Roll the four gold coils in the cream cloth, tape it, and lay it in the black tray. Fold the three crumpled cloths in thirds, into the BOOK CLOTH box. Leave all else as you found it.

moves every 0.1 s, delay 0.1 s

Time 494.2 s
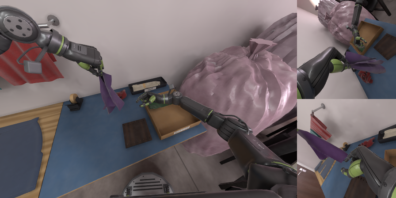C546 R494610346419518445444500583012t515528625i515566626m506544574r490540566l478539559e592595293 L452557341490591541403500476000t516457625i517446626m506455563r490457556l478458550e383530265 E497546

hold
hold
hold
hold
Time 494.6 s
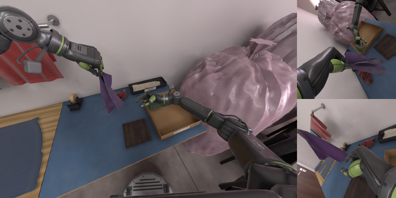C546 R494610346419518445444500583012t515528625i515566626m506544574r490540566l478539559e592595293 L452557341490591541403500476000t516457625i517446626m506455563r490457556l478458550e383530265 E497546

hold
hold
hold
hold
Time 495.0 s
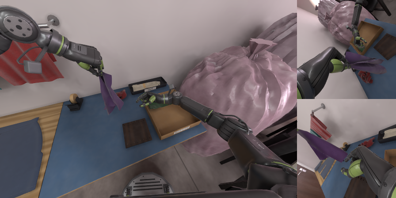C546 R494610346419518445444500583012t515528625i515566626m506544574r490540566l478539559e592595293 L452557341490591541403500476000t516457625i517446626m506455563r490457556l478458550e383530265 E497546

hold
hold
hold
hold
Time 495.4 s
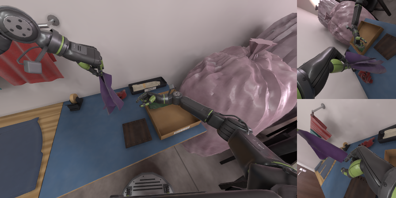C546 R494610346419518445444500583012t515528625i515566626m506544574r490540566l478539559e592595293 L452557341490591541403500476000t516457625i517446626m506455563r490457556l478458550e383530265 E497546

hold
hold
hold
hold
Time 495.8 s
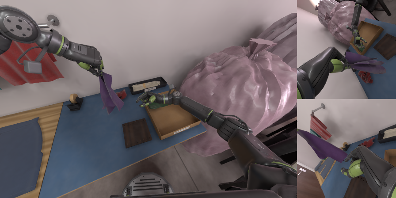C546 R494610346419518445444500583012t515528625i515566626m506544574r490540566l478539559e592595293 L452557341490591541403500476000t516457625i517446626m506455563r490457556l478458550e383530265 E497546

L501499498500499500500
L501499499500498500500
L500499499500496500500
L501499499500494500500
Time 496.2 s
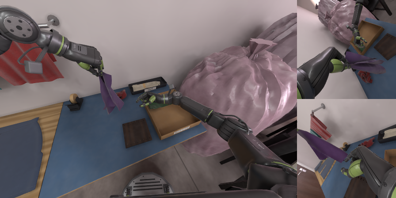C546 R494610346419518445444500583012t515528625i515566626m506544574r490540566l478539559e592595293 L452557341489591541403500474000t516457625i517446626m506455563r490457556l478458550e383530265 E497546

L501498498500492499500
L501498499500490499500
L500498499500488499500
L500499499500486499500
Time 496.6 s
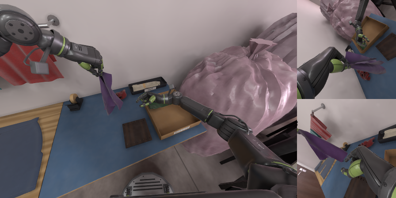C546 R494610346419518445444500583012t515528625i515566626m506544574r490540566l478539559e592595293 L451557341485591538408501462000t516457625i517446626m506455563r490457556l478458550e383529265 E497546

L500499499500484499500
L501498499500483499500
L501498499500483498500e504490501
L500499499500483498500
